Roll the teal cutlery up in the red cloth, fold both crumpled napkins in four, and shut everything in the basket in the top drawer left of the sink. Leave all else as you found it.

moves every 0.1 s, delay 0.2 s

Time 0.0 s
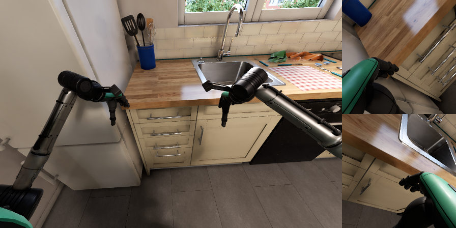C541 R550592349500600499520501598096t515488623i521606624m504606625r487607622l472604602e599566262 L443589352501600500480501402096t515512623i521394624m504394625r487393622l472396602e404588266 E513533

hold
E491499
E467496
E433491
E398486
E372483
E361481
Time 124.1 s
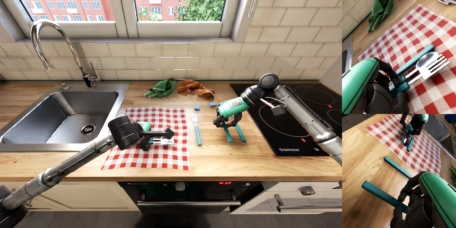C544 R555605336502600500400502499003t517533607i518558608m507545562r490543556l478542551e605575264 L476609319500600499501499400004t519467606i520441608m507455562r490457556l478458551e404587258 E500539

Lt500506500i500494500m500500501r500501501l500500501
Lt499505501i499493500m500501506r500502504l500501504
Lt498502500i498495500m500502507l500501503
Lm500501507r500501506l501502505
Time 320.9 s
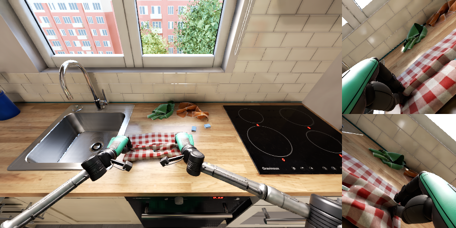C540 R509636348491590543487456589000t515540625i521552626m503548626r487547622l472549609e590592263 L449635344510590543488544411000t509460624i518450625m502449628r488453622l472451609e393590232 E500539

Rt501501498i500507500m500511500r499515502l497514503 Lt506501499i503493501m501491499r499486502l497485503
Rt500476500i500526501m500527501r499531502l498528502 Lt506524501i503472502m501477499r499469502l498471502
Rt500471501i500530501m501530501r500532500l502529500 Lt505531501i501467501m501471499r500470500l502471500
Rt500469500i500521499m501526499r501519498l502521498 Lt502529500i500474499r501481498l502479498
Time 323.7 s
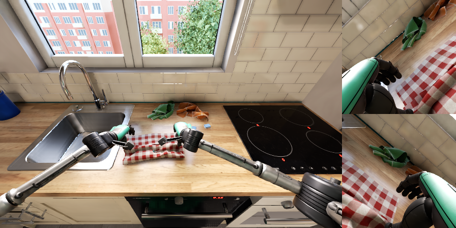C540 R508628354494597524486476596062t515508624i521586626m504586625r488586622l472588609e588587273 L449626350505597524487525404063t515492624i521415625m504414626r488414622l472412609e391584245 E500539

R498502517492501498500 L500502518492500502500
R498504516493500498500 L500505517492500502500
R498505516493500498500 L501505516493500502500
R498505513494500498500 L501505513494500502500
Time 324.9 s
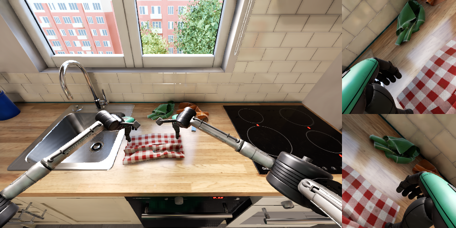C540 R506630366499600504485496599062t515508624i521586626m504586625r488586622l472588609e576581284 L448629362500600504487504401063t515492624i521415625m504414626r488414622l472412609e400584263 E500539

R499512500 L501512502498500501500
R499514501498500499500e495500501 L501514503
R499514500e497500501 L501514502499499500500
R499509500 L501510502499499500500
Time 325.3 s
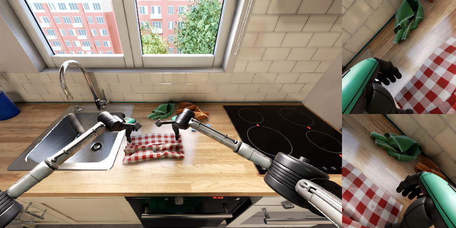C540 R506634366500600502486498599062t515508624i521586626m504586625r488586622l472588609e574582284 L449632362500600502487502401063t515492624i521415625m504414626r488414622l472412609e402585263 E500539

R499505500
R500501500
hold
L500500500
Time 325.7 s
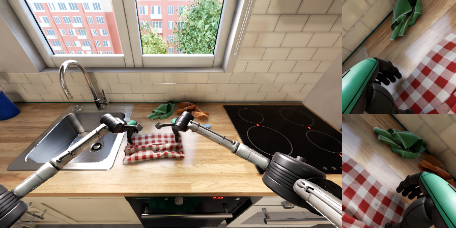C540 R506637366500600501485499599062t515508624i521586626m504586625r488586622l472588609e573582284 L449636363499600501487501401063t515492624i521415625m504414626r488414622l472412609e404586264 E500539

hold
R500501500 L500502500
R500503500 L500503500
R500504500 L500504499
R500503500 L500504499
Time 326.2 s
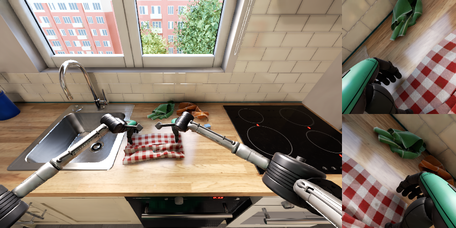C540 R506637366500600501485499599062t515508624i521586626m504586625r488586622l472588609e573582284 L449636363500600501487501401063t515492624i521415625m504414626r488414622l472412609e404586264 E500539

R500503500 L500504500
R500503500 L500503500
R500504500 L501503500
R500504500 L500504500
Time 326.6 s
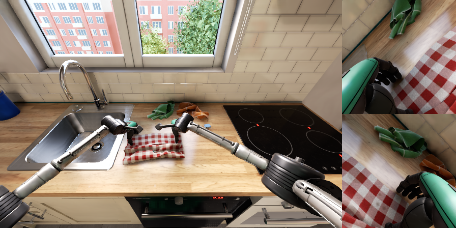C540 R506639366500600501486499599062t515508624i521586626m504586625r488586622l472588609e573583284 L449638363500600501488501401063t515492624i521415625m504414626r488414622l472412609e404587264 E500539

R500504500 L500505500
R501504500 Lt500499500m501500500
R501505500
hold
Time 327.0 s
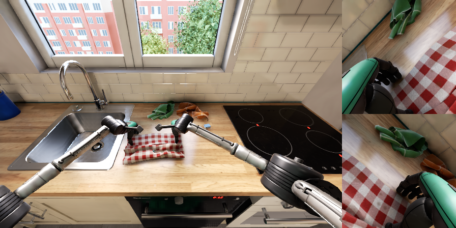C540 R505640366500600501485499599062t515508624i521586626m504586625r488586622l472588609e572583284 L449638364500600501488501401063t515493624i521415625m504414625r488414622l472412609e404587265 E500539

hold
R501504500t501500500 Lt500498500
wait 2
Lt501498501
Li500499500
Lt501497501
Rt501499501
Lt501499500
Lt501497500i500503500m500501500r500506500l500506500
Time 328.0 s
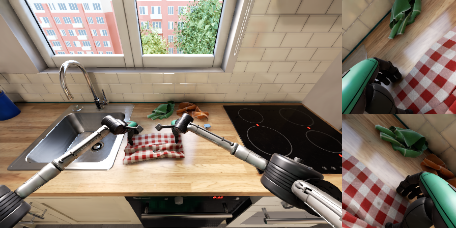C540 R506640366500600501485499599062t515508624i521586626m504586625r488586622l472588609e572583284 L449638364499600501488501401063t515492625i521414625m504415625r488414622l472412609e404587265 E500539

Lt501492500i500505500m500502500
Lt501489500i500506500m500503500
Rt501499500 Lt501490500r500502500l500501500
Lt501493500m500503500r500503500l500502500
Rt501498499 Li500502500m500503500r500504500l500504500
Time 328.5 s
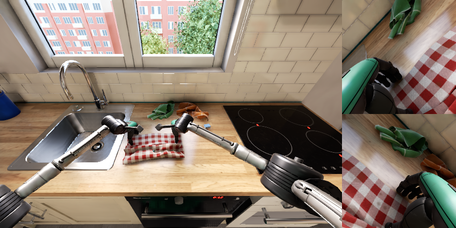C540 R506640366500600501485499599062t515509625i521586626m504586625r488586622l472588609e572583284 L449638364500600501487501401059t515491625i521418625m504416625r488419622l472418609e404587265 E500539

Rt501499500i500499500m500498500r500498500l500498500 Li500502500r500504500
Rt500504500i500496500m500495500r500495500l500495500 L500505500t501487498i500506499m500504499
R500504499t500505500 L500504499t502478497i500510499m500506499l500501500
R501504498i500496500m500495500r500495500l500496500 L499504498t502475496i500512499m500507499r500503500l500503500
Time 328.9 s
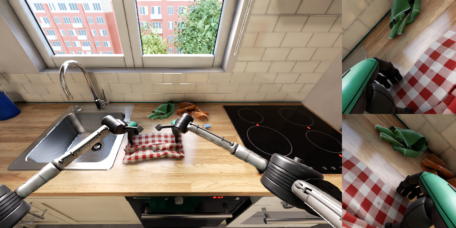C540 R506640366500600501485499599062t515508624i521585626m504585625r488586622l472587609e572583284 L449638363500600501487501401054t515489625i521420625m504419625r488423622l472421609e404587265 E500539

R501504498i500496500m500495500r500495500l500496500 L499504498t502480495i500511498m500508499r500506500l500506500
R501504498t501505500i500495500m500495500r500495500l500496500 L499504498t501488496i499512498m500509499r500508500l500508500
Ri500495500m500495500r500495500l500496500 L500504497t500492498i499510498m500508499r500508500l501508500
R501504498t501505500i500494500m500495500r500495500l500496500 Lm500506500
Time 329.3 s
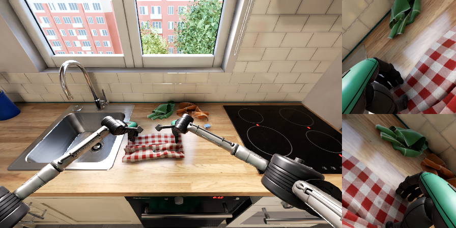C540 R506640365500600501485499599054t514511624i521580626m504579625r488579622l472581609e573583284 L449638363500600501488501401020t517464621i521431624m504427624r488427622l472425609e404587264 E500539

R501505498t501505500i500494500m500495500r500495500l500496500 L499503498t500496500i500505500m500505500r500505500l500505500
R501504498t501505500i500494500m500495500r500495500l500496500 L499504498t500496499i500505500m500505500r500505500l500505500
R500504498t501505500i500494500m500495500r500495500l500496500 L499504497t500496499i500505500
R500504498t501505500i500494500m500495500r500495500l500496500 L499505497t500495499i500506499m500504500r500504500l500504500
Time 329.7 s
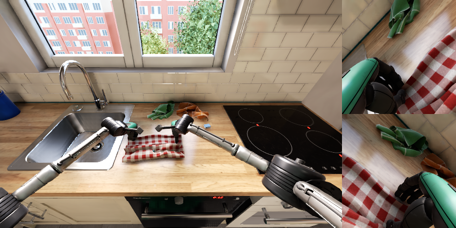C540 R506640365500600501485499599044t514514624i521573626m504572625r488573622l472576609e573583284 L449639362500600502487502401003t517456619i520441622m505436623r488435622l473433609e404587263 E500539

R500505498t501505500i500493500m500495500r500495500l500495500 L499505497m500504500r500504500l500503500
R501504498t501506500i500493499m500495500r500495500l500495500 L499506496t501494498i500508498m500504500r500504500l500504500
R500504498i500493499m500495500r500495500l500495500 Lt501493498m500503500r500503500l500503500
R500504498t501506500i500494500m500495500r500494500l500494500 L500506496i500510498m500503500r500503500l500503500
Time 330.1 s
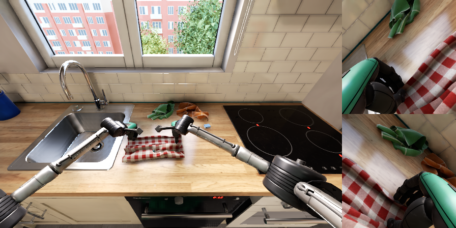C540 R506640364500600501485499599034t514516624i521566626m504566625r488566622l472571609e573584283 L449639362500600502488502401000t517455619i520441624m505441623r488441622l472439609e403587263 E500539

R500504498t501506500m500495500r500494500l500494500 L500506496t500492497i500510497l500502500
Rt502506500i500496500m500495500r500494500l501494500 L499506496t500491497i500511497m500503500r500502500l500503500
R501505499t502506500i500494500m500495500r500494500l501494500 L499506496i500512496m500503499r500502500
R501504498t502507500i500494500m500495500r500494500l500494500 L499506496t501490496r500502500l500502500
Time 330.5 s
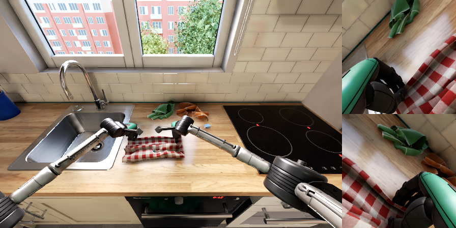C540 R506640363500600501485499599023t513520624i521558626m504560625r488559622l472563609e574584283 L449638361500600503488503401000t517455620i521442625m505445623r488444622l472442609e403587262 E500539

Rt502507500i500494500m500495500r500494500l500494500 Lt501490496i499513496m500503499r500503500l500502500
Rt501507500i500494499m500495500r500494500l500494500 L500506497
R500504500t501508500i500495499m500495500r500495499l500494500
Rt501508500i500496499m500495500l500495500 L499506498t501489495i499513495m500503498l500501500
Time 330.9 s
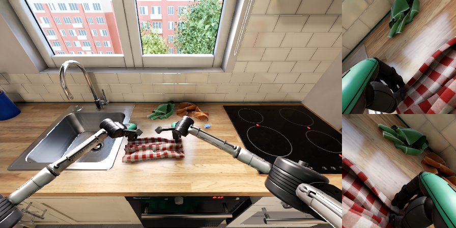C540 R506640362500600501485499599013t514525624i521552626m504554626r488552622l472556610e575584283 L449638360500600503488502401000t517454621i522442625m504446624r488447622l472445609e402587262 E500539

Rt501508500m500495500 Li499514495m500503499
Rt501509500
Rt501509499
Rt501510499 Lt501488495m500503499r500501500
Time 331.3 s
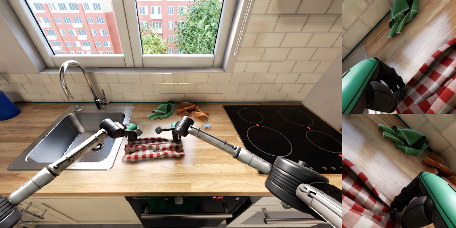C540 R505640362500600501485499599001t514531625i521546624m504548626r488547621l472550610e575584282 L449638360500600502488502401000t517454621i521442625m504446624r488448622l472446609e402587261 E500539

Rt501509498i500498500m500498499 Ll501501500
Rt502518494i499494497m500496497
Rt503526490i498489495m500494496 Lm500504498
Rt503528489i498487494m501493495
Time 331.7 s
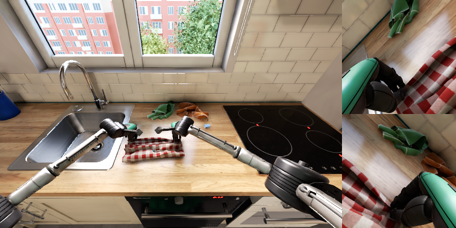C540 R505639362500600501485499599000t514533626i521547625m504547626r488547621l472549610e575584283 L449638360500600502488502401000t517454621i521442625m504447624r488449622l472447609e402587262 E500539

Li499514495
hold
hold
R501503500m499492496 L499505499r500501500
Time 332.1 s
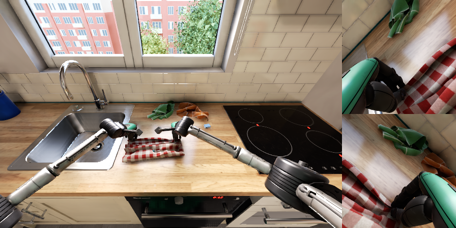C540 R505639362500600501485499599000t514536625i520548625m505548626r488547621l472549610e575584282 L449638360500600502488502401000t517454621i521442625m504447624r488449622l473448609e402587261 E500539

R501502500 L499503499t501487495
R501499501 L499500499
R501496501 L498497498i499515495l500501500
R501493500 L498494499t501487494
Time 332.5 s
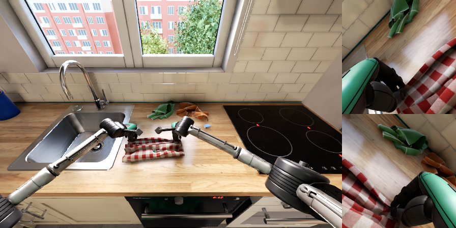C540 R506639362500600501485499599000t514537625i521548625m503547625r488547621l472549610e575584282 L449638360500600502488502401000t517454621i521442626m504447624r488450622l473448609e402587261 E500539

R500491498 L499492499500500500500m501504499
R501490497502500500500 L499491498501501500500r500501500l500501500
R501491497502500501500 L499490497502501500500i499515494
R501492497503500501500 L499491497503500500500m500504498
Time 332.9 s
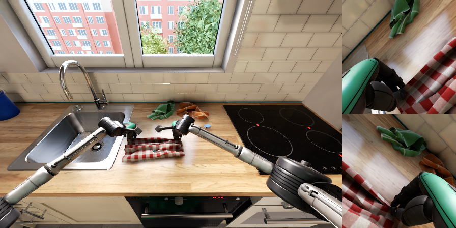C540 R506637361500600501485499599000t514537625i521548625m503546625r488547621l472549610e576584282 L449636359500600501487501401000t517454622i521443626m504448624r488450622l473449609e402587261 E500539

R501492497503500501500 L499492496503500499500
R501492496503500500500 L499493496502500499500
R501493497502500500500 L499493497502500499500
R501495498502500500500 L499494498
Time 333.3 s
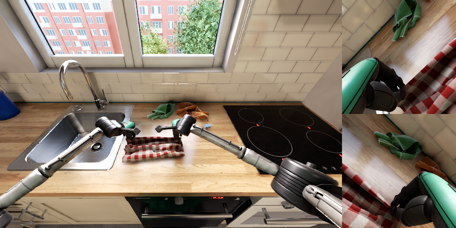C540 R506633360499600506486494599000t514537625i521548625m503546625r488547621l472549610e578584281 L449632357500600505487505401000t517455622i520443626m504448624r488451622l473449609e399586259 E500539

R501497499 L499496498501500500500
hold
hold
hold
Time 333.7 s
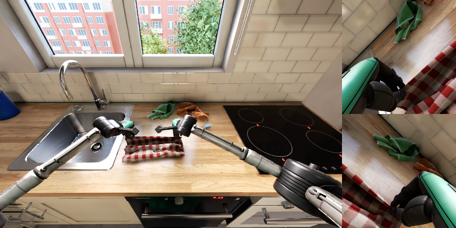C540 R506631360499600508486492599000t514537625i521548625m503546625r488547621l472549610e579584280 L448630357501600507487507401000t517455622i520443626m504448624r488451622l473449609e398585258 E500539

R501499499 L500499499
R501498498501500500500 L500498498501500500500
R501496496 L500496496
R500494495502500500500 L500494495502500500500
R499492494 L500493494502500500500
R499493493502500501500 L500493494502500500500
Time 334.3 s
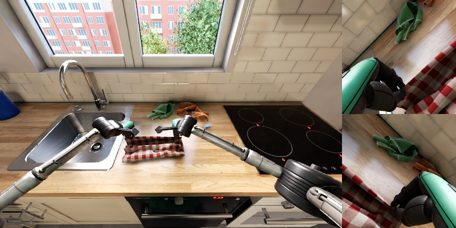C540 R506631359499600509486491599000t514537625i521548625m503546625r488547621l472549610e580584280 L449629356501600508487508401000t517455622i520443626m504448624r488451622l473449609e397585257 E500539

R500492493 L500493494502500500500
R500493494502500500500 L501492494502500499500
R500492494502500500500 L501492494502500499500
R499493493 L501493493502500500500
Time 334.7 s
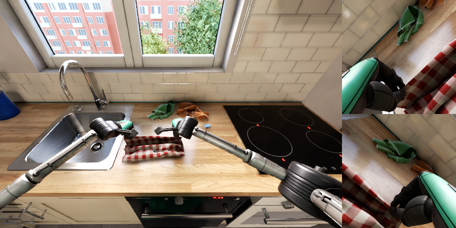C540 R506628356498599511486488598000t514537625i521548625m503546625r488547621l472549610e582584279 L449627354501599511487511401000t516455622i520443626m504448624r488451622l473449609e395585255 E500539

R499493493501500500500 L501493493
R500493493501500500500 L500493493501500500500
R500493493502500500500 L500493493
R500493493 L500494492501501499500
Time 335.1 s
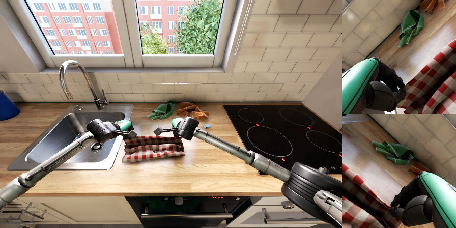C540 R506625354498599514486486598000t514537625i521548625m503546625r488547621l472549610e583584278 L449624351501599514487514402000t517455622i520443626m504448624r488451622l473449609e393584252 E500539

R500493493e505497499 L501494492502501500500
R500493493501500500500e505496500 L500494492
R500493493 L500494493501500500500
R500495493501500500500 L500495494
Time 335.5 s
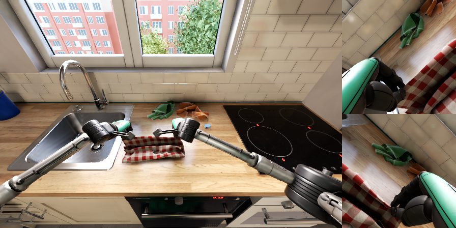C540 R506622351498599516486484598000t514537625i521548625m503546625r488547621l472549610e585584277 L449621348502599516486516402000t517455622i520443626m504448624r488451622l473449609e391582250 E500539

R500496495 L500496495
L500496497
R500499499
hold
